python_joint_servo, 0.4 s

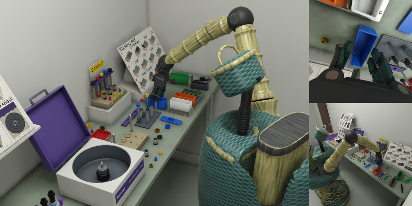R joints 148 15 13 105 -25 -34 -4, 781 -205 873, 23 10 -97, -40 91 0, 56. Torso joints 432. Base. Camera -598 977 1922, 66 -55 -52, -65 -76 -2
arm.servo_j([2.588, 0.267, 0.220, 1.832, -0.440, -0.596, -0.061])
arm.gripper.move(0.056)
torso.move(0.432)
base.move(0.000, 0.000, 0.000)

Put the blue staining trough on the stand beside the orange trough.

arm.servo_j([2.575, 0.264, 0.214, 1.840, -0.444, -0.570, -0.060])
